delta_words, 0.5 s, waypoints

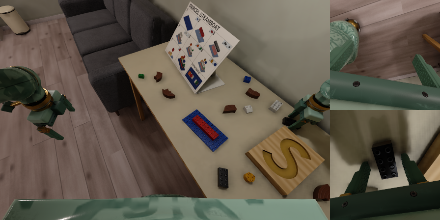R 576 560 314, 0 100 -1, -44 -1 -90, 58. L -374 467 258, -1 100 1, -1 -1 100, 110. Base. Head 0 56. Camera 580, 0 83 56, 100 0 0

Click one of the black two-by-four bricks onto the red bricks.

R right 0 tipaway 0 close 57 L down 1 away 1 B500500500
